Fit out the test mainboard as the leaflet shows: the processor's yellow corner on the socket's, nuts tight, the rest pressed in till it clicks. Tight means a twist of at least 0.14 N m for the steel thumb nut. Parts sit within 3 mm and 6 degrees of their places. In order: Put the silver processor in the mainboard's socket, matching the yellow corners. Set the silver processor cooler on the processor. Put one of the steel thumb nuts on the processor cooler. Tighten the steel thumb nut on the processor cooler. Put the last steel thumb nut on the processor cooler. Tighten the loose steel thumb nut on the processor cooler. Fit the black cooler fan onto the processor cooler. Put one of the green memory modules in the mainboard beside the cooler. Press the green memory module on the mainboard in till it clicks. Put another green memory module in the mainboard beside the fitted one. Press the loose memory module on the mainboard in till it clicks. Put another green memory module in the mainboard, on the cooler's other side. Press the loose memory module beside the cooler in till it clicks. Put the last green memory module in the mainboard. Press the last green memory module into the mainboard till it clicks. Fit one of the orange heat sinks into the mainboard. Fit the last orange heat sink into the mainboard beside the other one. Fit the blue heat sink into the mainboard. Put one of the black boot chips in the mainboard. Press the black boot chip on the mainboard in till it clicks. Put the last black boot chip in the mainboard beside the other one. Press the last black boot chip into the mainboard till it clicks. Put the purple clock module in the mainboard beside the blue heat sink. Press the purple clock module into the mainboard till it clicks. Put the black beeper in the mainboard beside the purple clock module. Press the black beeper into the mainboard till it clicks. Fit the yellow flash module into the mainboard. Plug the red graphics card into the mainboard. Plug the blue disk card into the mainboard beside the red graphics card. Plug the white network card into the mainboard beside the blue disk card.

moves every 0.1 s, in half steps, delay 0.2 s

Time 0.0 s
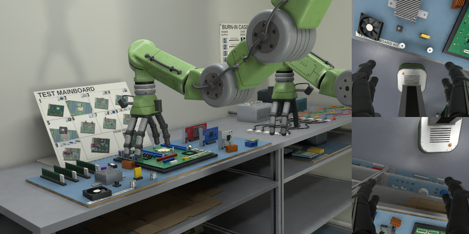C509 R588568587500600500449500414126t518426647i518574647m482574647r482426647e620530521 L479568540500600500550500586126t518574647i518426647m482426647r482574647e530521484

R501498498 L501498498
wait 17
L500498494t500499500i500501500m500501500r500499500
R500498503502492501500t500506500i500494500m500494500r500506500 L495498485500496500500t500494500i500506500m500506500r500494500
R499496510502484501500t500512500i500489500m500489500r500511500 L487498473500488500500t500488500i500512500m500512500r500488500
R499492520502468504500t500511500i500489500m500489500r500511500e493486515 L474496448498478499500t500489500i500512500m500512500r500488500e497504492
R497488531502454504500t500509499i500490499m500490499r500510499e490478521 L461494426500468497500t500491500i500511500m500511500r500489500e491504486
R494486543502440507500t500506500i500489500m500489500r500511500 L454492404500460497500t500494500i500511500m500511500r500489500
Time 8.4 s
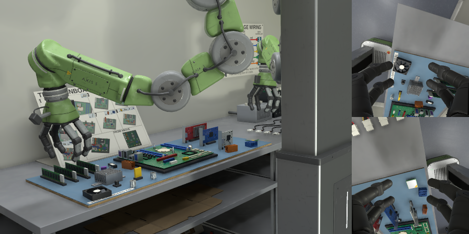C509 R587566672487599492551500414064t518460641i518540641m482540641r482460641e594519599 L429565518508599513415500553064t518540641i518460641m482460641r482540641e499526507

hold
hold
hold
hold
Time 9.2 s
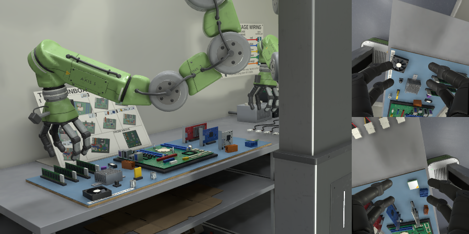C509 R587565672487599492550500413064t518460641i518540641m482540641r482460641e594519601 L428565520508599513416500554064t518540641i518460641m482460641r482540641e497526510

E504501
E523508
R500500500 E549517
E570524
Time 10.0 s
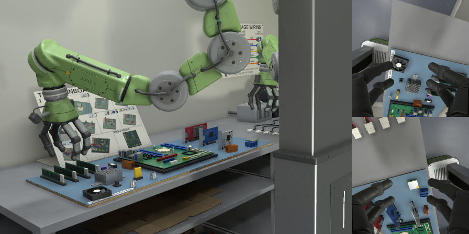C509 R587565672487599493550500413064t518460641i518540641m482540641r482460641e594519601 L428565520508599513416500554064t518540641i518460641m482460641r482540641e497526510

hold
hold
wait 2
R497492494500498500500t500502497i500498496m500498496r500502496 L504494504t500501502i500498502m500498502r500502502
R488488489501492499500t500507493i500492489m500492489r500508489 L510488515500502500500
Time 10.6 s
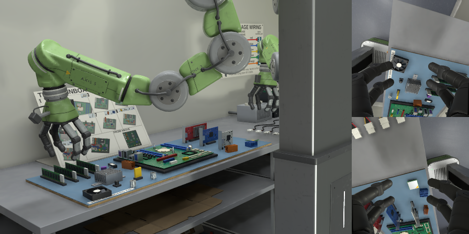C509 R587565672487599493550500413064t518460641i518540641m482540641r482460641e594519601 L428565519508599513416499554064t518540641i518460641m482460641r482540641e497526510

R471490475503476497500t500512490i500489490m500488490r500512490e496498493 L523490539499504501500t500501502i500499502m500499502r500501502e520490511
R454500461504460496500i500490493m500490493r500510493e494506489 L535496564494508503500e533492515
R451524459506444494500t500506496i500497498m500497498r500503498 L549500591493512504500e541492520
R460548464507432493500i500497500m500497500r500503500 L557504608492516506500
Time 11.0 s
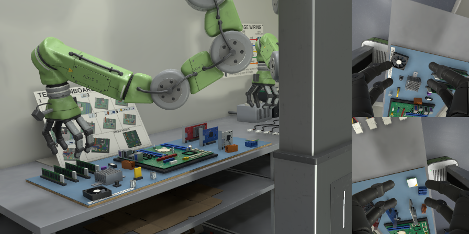C509 R584564670489599492556500417049t518467635i518532633m482532633r482468633e593518600 L430564523507599512416499555067t518541643i518458643m482458643r482542643e499525511

R473568474508424494500t500499503i500497499m500497499r500503499e495514462 L559520612490518507500
R481580482510420496500t500497503i500490497m500490497r500509497 L556540604490518507500
R488584489510424498500t500502499i500499500m500499500r500501500 L541562578494516506500
R494578494510436498500t500503497m500502501r500498501 L525576549496512504500
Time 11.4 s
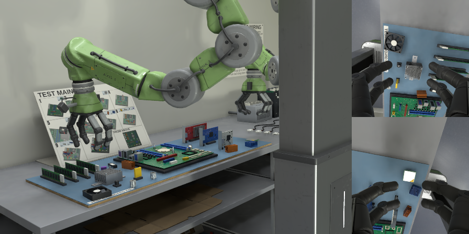C509 R576572663497600494587499451038t518472632i518527631m482526631r482474631e591522592 L441566544504600505423500564067t518541643i518458643m482458643r482542643e507526515

R498564496508456500500 L513570524499508504500
R500546497506474503500 L504550507500504503500
R501526499 L501530499
R501514499501498501500 L501516496
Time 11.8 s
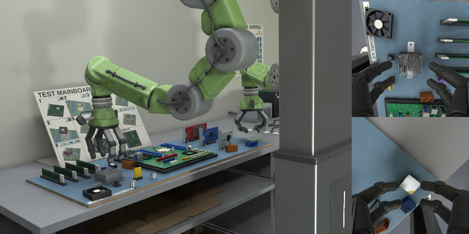C509 R574588662501600499600499495035t518474631i518525630m482525630r482475630e591527587 L447579556501600499429501570067t518541643i518458643m482458643r482542643e510534517

hold
R501502499 L501502499
hold
hold
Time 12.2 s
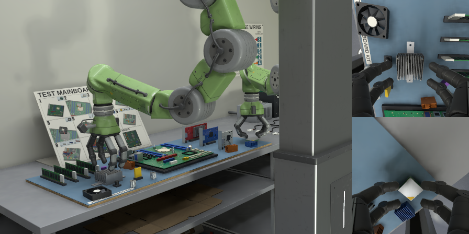C509 R574592662500600500600500500035t518474630i518525631m482526631r482474630e591528587 L447584556500600500429500571067t518541643i518458643m482458643r482542643e511536516

R501506499
R503514497
R503516497
R501514499
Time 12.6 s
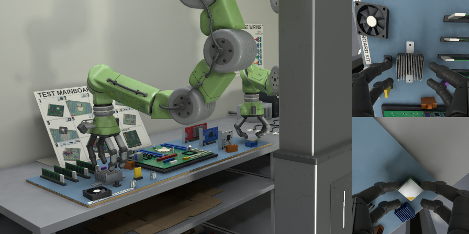C509 R574593662500600500600500500035t518474630i518526631m482526631r482474630e591529586 L447584556500600500429500571067t518541643i518458643m482458643r482542643e511536516

R501510499
R501506499
hold
hold
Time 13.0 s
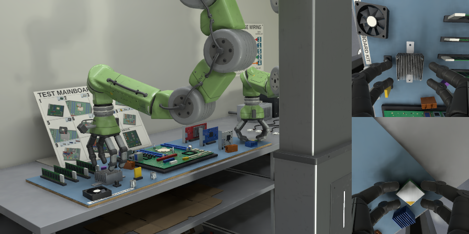C509 R574596661500600500600500500035t518474630i518526631m482526631r482474630e591530586 L447584556500600500429500571067t518541643i518458643m482458643r482542643e511536516

hold
Rt500506500i500494500m500494500r500505500
Rt500511500i500489500m500489500r500511500
Rt500511500i500488500m500488500r500512500
Rt500498500i500499499m500499499r500501499
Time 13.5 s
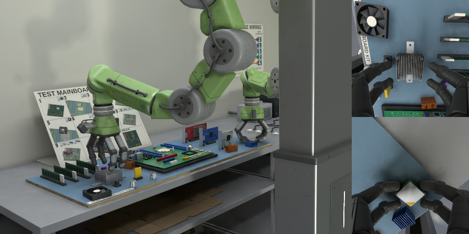C509 R574596661500600500600500500029t518477630i518523631m482523631r482476630e591530586 L447584556500600500429500571067t518541643i518458643m482458643r482542643e511536516

Rt500498498i500498497m500498497r500501497
hold
Rt500503499i500496498m500495498r500504498
Rr500504500
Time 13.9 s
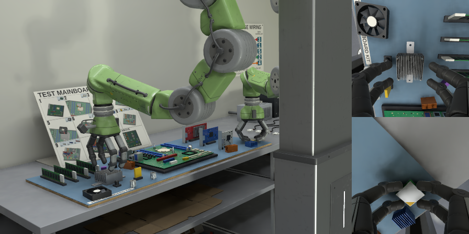C509 R574596661500600500600500500021t518480630i518518629m482518629r482482629e591530586 L447584556500600500429500571067t518541643i518458643m482458643r482542643e511536516

hold
hold
Ri500496499
R501498499
R501492499
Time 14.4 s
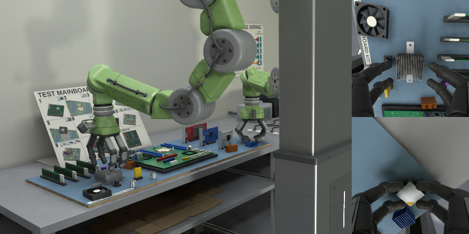C509 R574596661500600500600500500019t518482629i518517629m482517629r482482630e591530586 L447584556500600500429500571067t518541643i518458643m482458643r482542643e511536516

R499480499i500497499m500497499
R496462496i500498499m500498499
R486444492
R463428484m500497499
